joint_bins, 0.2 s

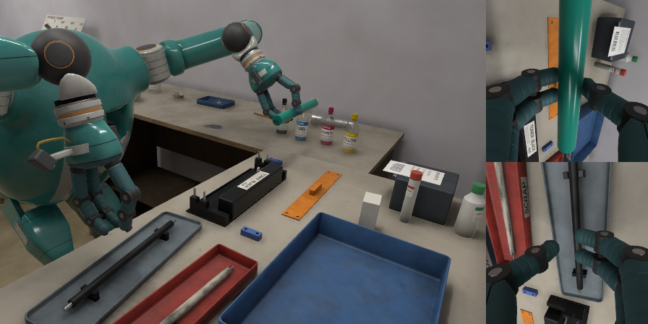R joints 112 90 -64 117 -89 84 51, 531 -275 88, 31 2 -95, -95 -7 -31, 15, tips 0 -17 145, 12 16 147, -12 16 146. L joints 127 90 -76 130 66 -76 -106, 570 233 153, 71 2 -70, 70 0 71, 16, tips 0 20 146, 12 -14 144, -12 -13 144. Torso joints 313. Camera 910 -567 379, -47 79 -39, 85 52 5

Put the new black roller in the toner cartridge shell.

124 136 130 146 125 122 136 30 128 128 128 128 128 128 128 128 128 128 128 128 128 128 128 128 3 128 128 128 128 128 128 128 128 128 128
